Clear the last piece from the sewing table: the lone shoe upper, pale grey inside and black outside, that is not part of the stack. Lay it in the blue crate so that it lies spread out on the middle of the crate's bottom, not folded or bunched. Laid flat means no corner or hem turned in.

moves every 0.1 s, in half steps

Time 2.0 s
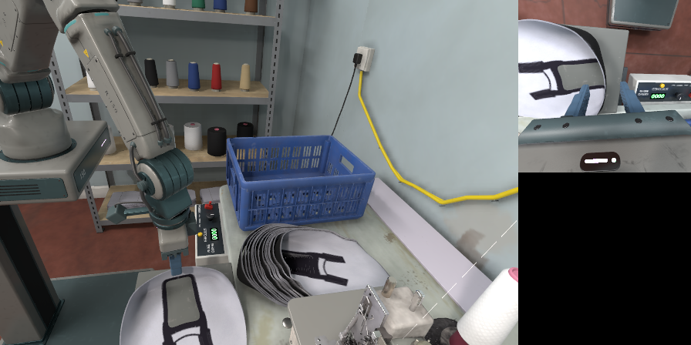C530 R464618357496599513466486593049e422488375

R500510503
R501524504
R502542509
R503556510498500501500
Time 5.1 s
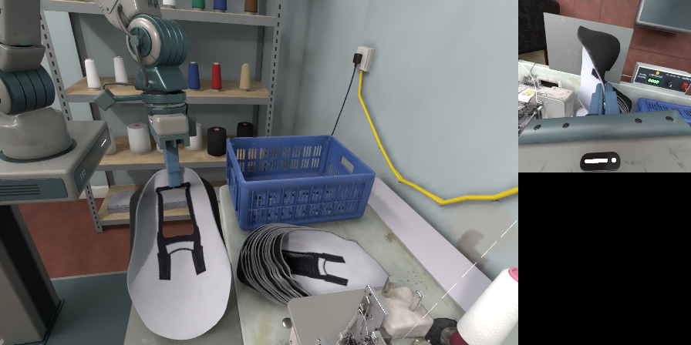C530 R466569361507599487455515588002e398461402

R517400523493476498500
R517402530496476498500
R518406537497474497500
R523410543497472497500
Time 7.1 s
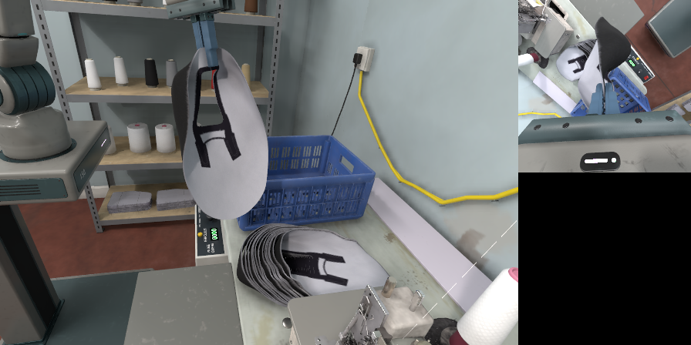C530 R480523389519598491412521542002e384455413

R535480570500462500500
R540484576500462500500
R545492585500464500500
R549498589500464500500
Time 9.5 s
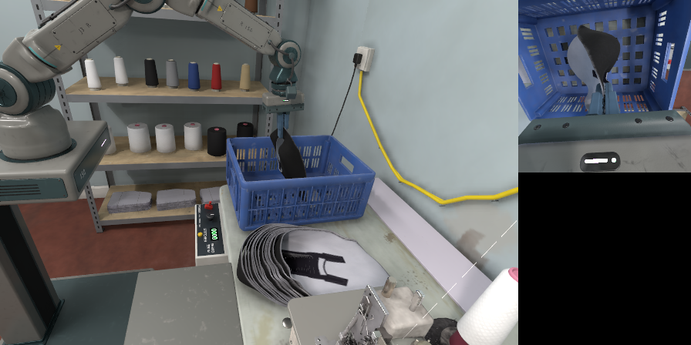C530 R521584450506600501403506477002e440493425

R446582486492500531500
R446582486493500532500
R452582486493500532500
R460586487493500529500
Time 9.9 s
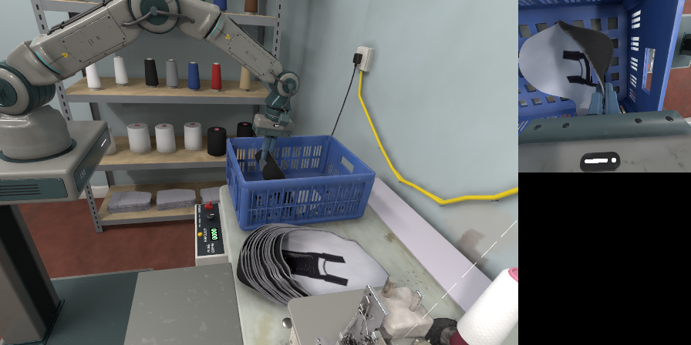C530 R510602447483598496404482477002e446503426

R471586490494500524500
R478582492494500518500
R488572495498500513500
R495564497498500507500
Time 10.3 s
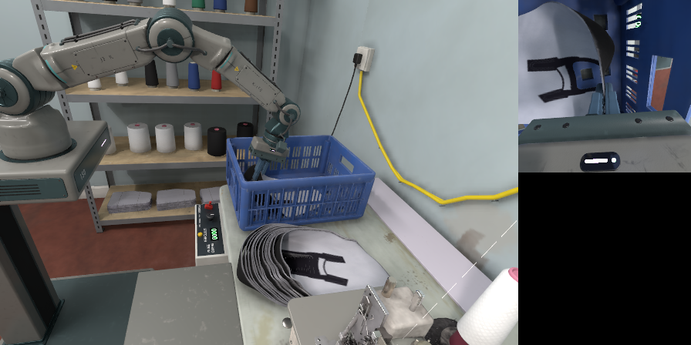C530 R505619445469595492408468478002e452518427

R497554497
R499544498
R500524500500500500500
R500508500
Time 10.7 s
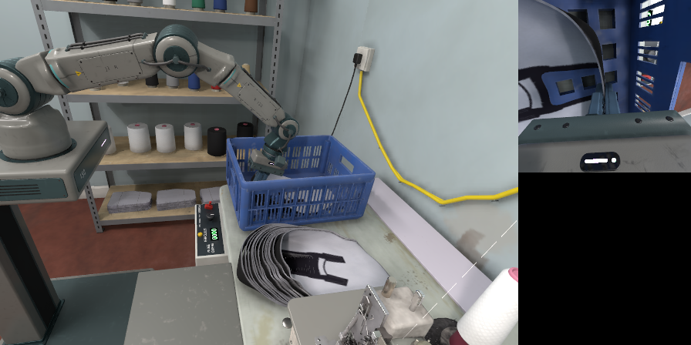C530 R505629445468594492408466478002e454524428

R500500500
hold
R499500498501500502540
R499500498501500502540
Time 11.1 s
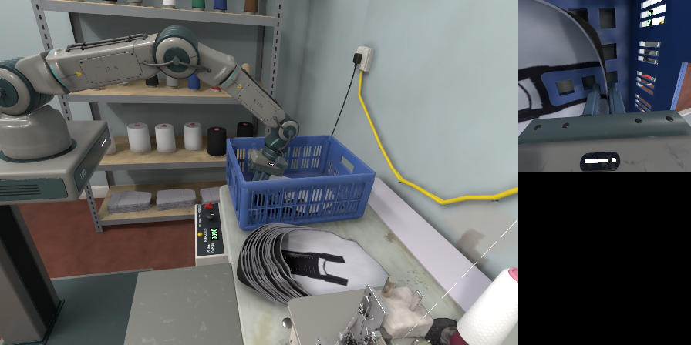C530 R505629445467594492409466478028e455525428

R500500500500500500531
hold
R500498500
R500484500
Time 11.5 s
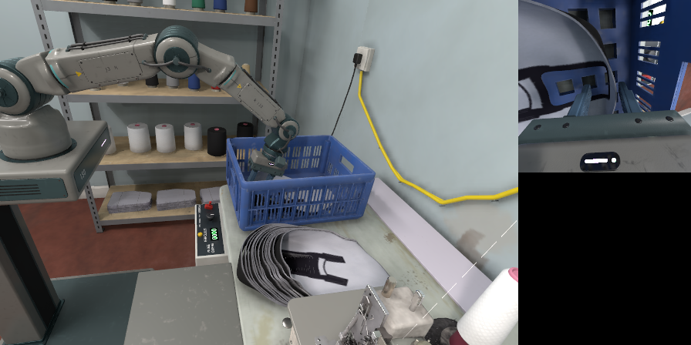C530 R505628445467594492409466478044e455525428

R500468500500500497500
R503442500502500493500
R503420500504500489500
R506406500504500486500
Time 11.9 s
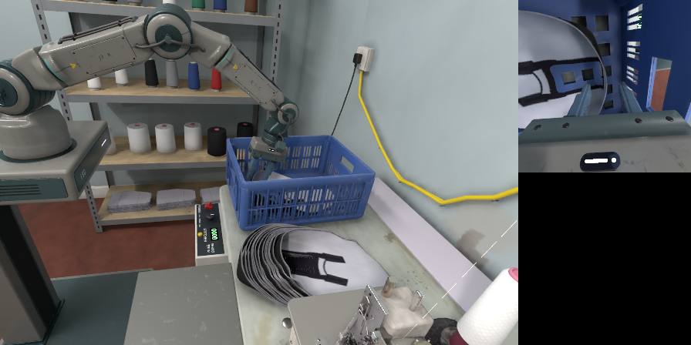C530 R506614445473596494407473477044e451514426

R507402502504500483500
R513402502504500481500
R514402501504500481533
R517404501504500481500
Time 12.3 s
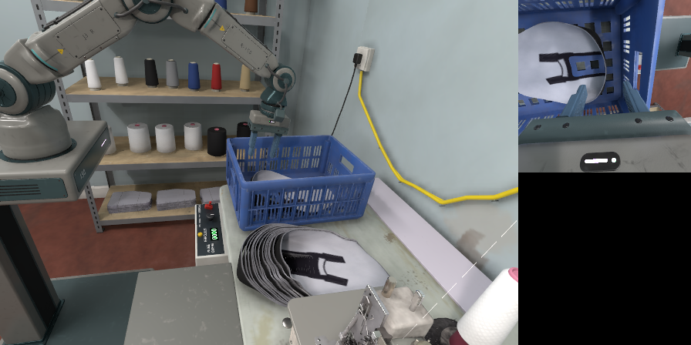C530 R508593445487599497404487476073e443497424

R520408502504500481540
R517426501506500482533
R513448500504500486500
R508472501
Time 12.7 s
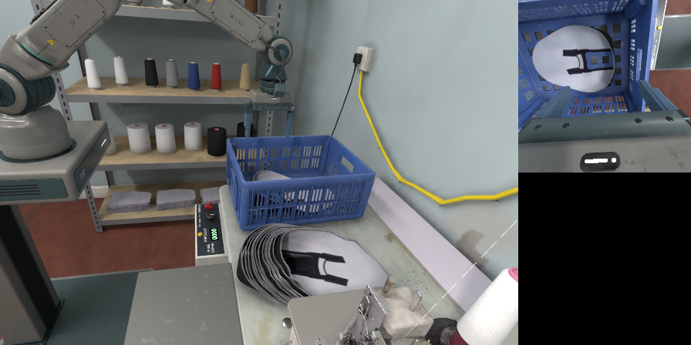C530 R512579445500600500403500476110e435486422

hold
hold
hold
hold
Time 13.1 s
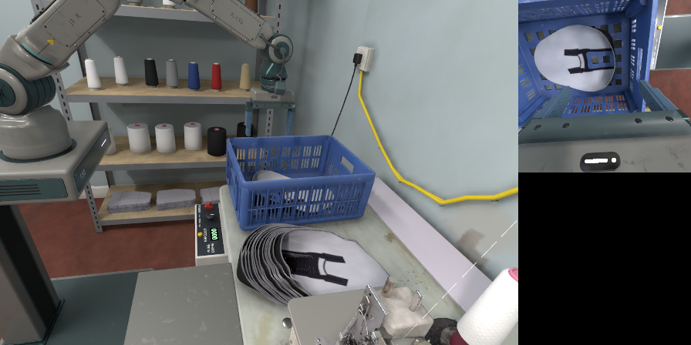C530 R512579445499600500403499476110e435486422

hold
hold
hold
hold
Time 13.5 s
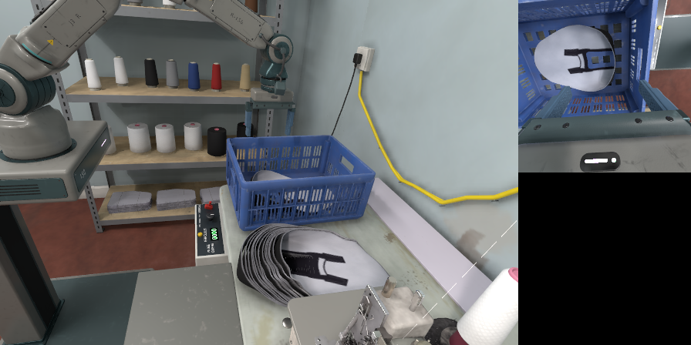C530 R512579445499600500403499476110e435486422

hold
hold
hold
hold
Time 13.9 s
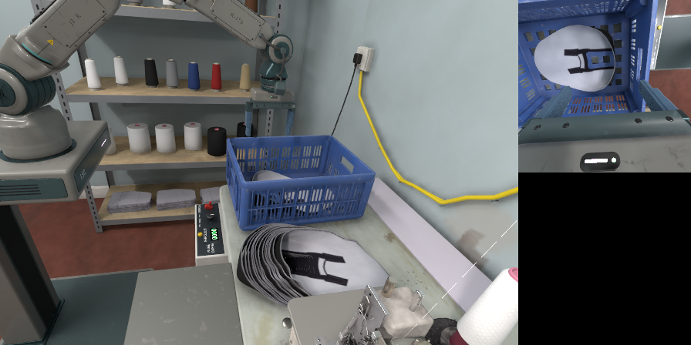C530 R512579445499600500403499476110e435486422

done
